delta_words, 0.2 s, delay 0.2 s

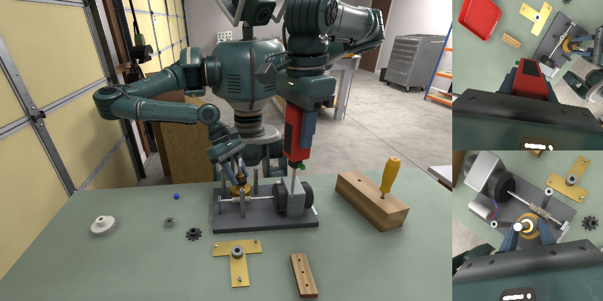R 13 414 564, 37 86 -35, -69 1 -73, 39. L 130 207 409, 0 100 -1, -28 1 96, 42. Base. Camera 526, -3 49 87, 100 6 0

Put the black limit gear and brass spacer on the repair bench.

R up 59 away 1 tipaway 0 close 10 L up 1 close 10 B500500500
